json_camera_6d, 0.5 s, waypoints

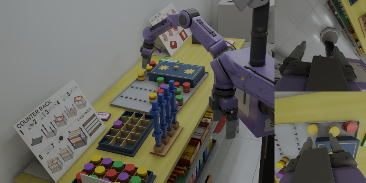R 56 -169 2177, -11 82 57, 38 -49 78, 59. L 282 112 1140, 10 86 49, -21 -47 86, 94. Base. Camera 1035, -11 -86 -49
{"right": {"position": [0.056, -0.169, 2.177], "rotation": [-0.919, -0.298, 0.258, 0.380, -0.494, 0.782], "gripper": 0.059}, "left": {"position": [0.282, 0.112, 1.140], "rotation": [-0.973, 0.192, -0.129, -0.206, -0.468, 0.860], "gripper": 0.094}, "base": [0.000, 0.000, 0.000]}

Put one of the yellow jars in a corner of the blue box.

{"right": {"position": [0.073, -0.194, 2.228], "rotation": [-0.911, -0.325, 0.253, 0.392, -0.494, 0.776], "gripper": 0.059}, "left": {"position": [0.282, 0.112, 1.140], "rotation": [-0.971, 0.196, -0.137, -0.214, -0.464, 0.860], "gripper": 0.094}, "base": [0.000, 0.000, 0.000]}
